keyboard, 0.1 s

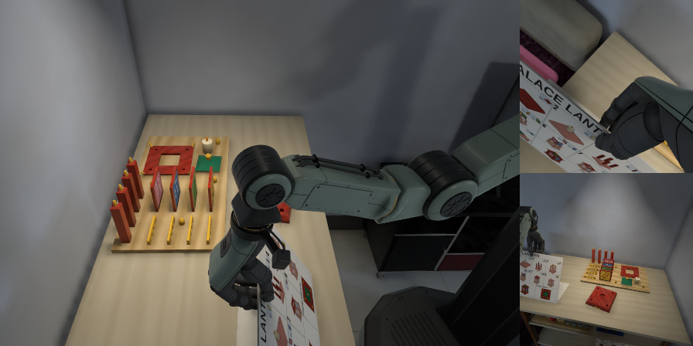R 21 588 339, 49 87 1, -87 49 -9, 3, tips 19 45 149, 27 68 150, 5 67 151, -16 66 145. Base. Camera 846, 2 66 75, 100 -3 0

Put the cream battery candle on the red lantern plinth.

> a5 r9 z17 thumb 0 -3 0 index 0 3 0 middle 0 3 0 ring 0 3 0
